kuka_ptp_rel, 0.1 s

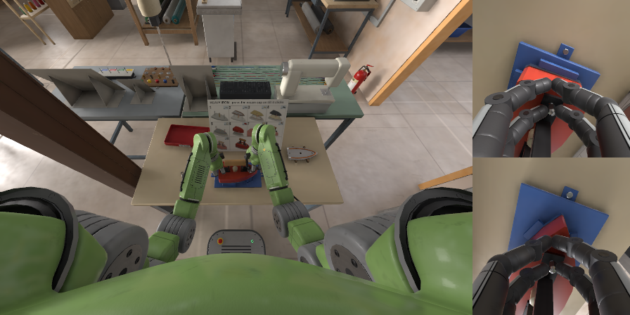R joints -13 -6 38 75 134 138 -58, 463 -78 90, -4 11 -99, -93 -36 0, 0, tips 18 -5 147, 18 7 146, -18 12 147, -18 -11 146. L joints -13 -17 44 80 138 130 -12, 445 88 90, 5 -11 -99, 93 36 0, 0, tips 18 6 146, 18 -7 146, -18 -11 147, -18 12 147. Torso joints 840. Base. Head 0 60. Camera 99 0 820, 50 0 -87, 0 -100 0

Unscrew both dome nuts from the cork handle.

R: PTP_REL {A1 -0.43, A2 0.88, A3 1.29, A4 -3.07, A5 -0.70, A6 0.36, A7 -9.44}
R: SET_thumb({thumb_x 0.0, thumb_y -1.4, thumb_z -0.6})
R: SET_index({index_x 0.0, index_y 1.1, index_z 0.0})
L: PTP_REL {A1 -1.04, A2 0.04, A3 -1.25, A4 1.63, A5 -0.90, A6 -0.10, A7 10.17}
